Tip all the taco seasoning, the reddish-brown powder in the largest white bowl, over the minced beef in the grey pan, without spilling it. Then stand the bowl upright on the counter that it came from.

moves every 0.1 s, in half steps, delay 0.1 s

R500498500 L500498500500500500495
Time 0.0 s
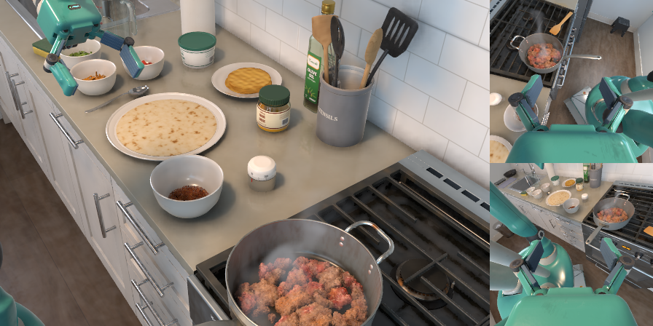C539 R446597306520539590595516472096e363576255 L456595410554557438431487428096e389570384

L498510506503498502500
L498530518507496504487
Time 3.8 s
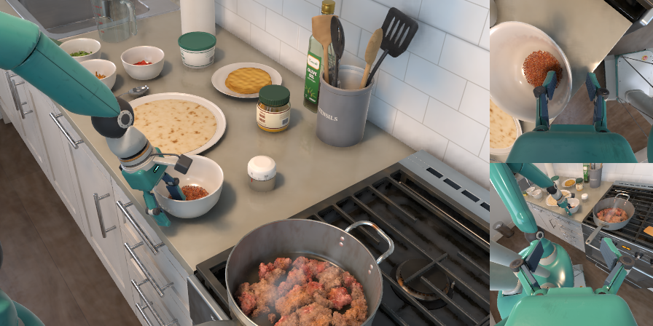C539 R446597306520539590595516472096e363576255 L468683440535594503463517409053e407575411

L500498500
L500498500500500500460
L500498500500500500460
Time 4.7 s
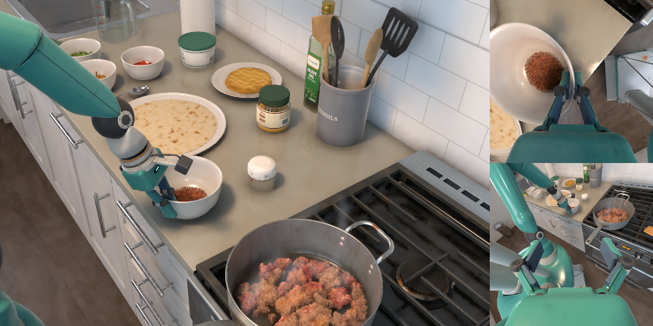C539 R446597306520539590595516472096e363576255 L468683440535594503463517409005e407575411

L500490500
L500474500
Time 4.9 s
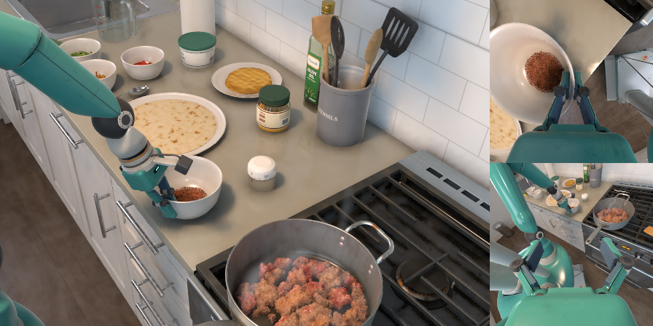C539 R446597306520539590595516472096e363576255 L468683439535594502463516409005e407575411

L500454500501500498500
L497438501
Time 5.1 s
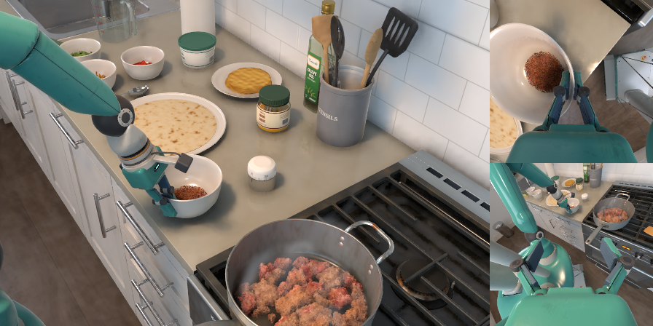C539 R446597307520539590595516472096e363576255 L468680440535594502463516409005e404574409

L497446501
L500472500
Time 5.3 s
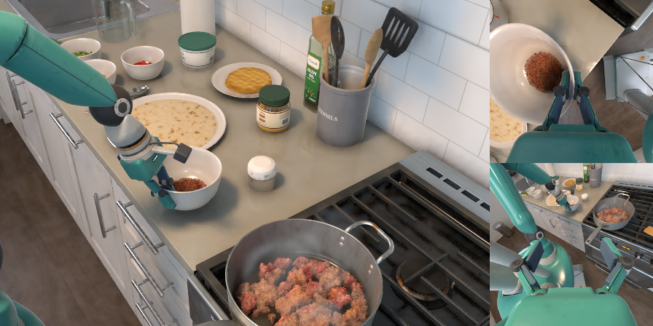C539 R446597306520539590595516472096e363576255 L468672440535594503463517409005e401573406

hold
hold
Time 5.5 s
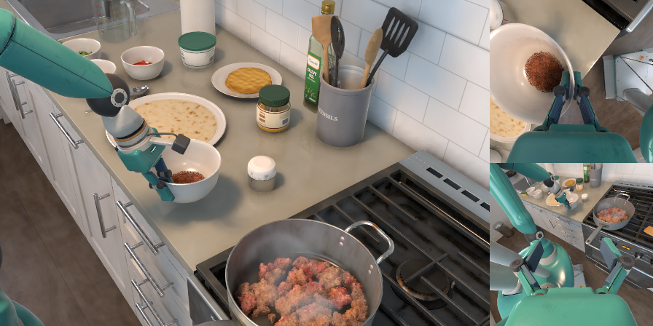C539 R446597306520539590595516472096e363576255 L468672439535594502463516409005e401573406

hold
hold
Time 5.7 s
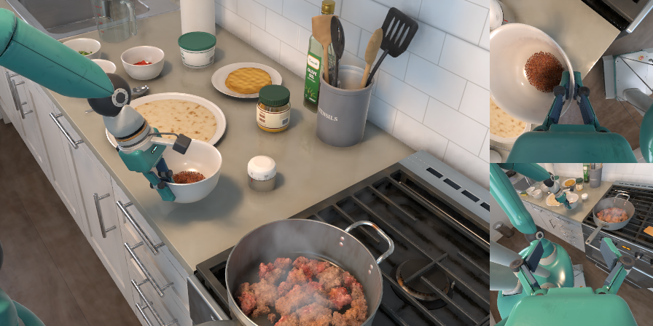C539 R446597306520539590595516472096e363576255 L468672439535594502463516409005e401573406

L500472500
L503446495500500500500
